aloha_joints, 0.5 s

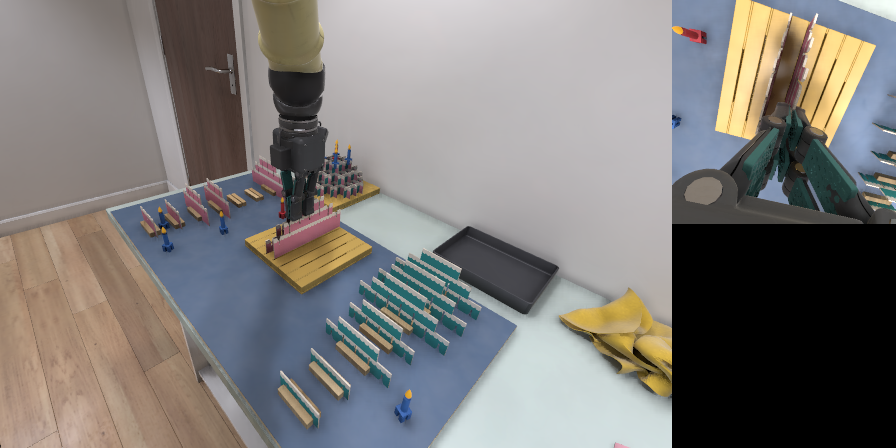R joints 146 -5 9 101 -3 -44 44, 747 -105 919, 1 -1 -100, -53 -85 0, 1. Torso joints 505. Camera 232 -288 1229, 83 18 -53, 25 -97 6
[2.557, -0.083, 0.159, 1.769, -0.044, -0.773, 0.766, 0.01, 0.505]

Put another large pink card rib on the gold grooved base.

[2.539, -0.077, 0.160, 1.764, -0.042, -0.773, 0.761, 0.00, 0.505]
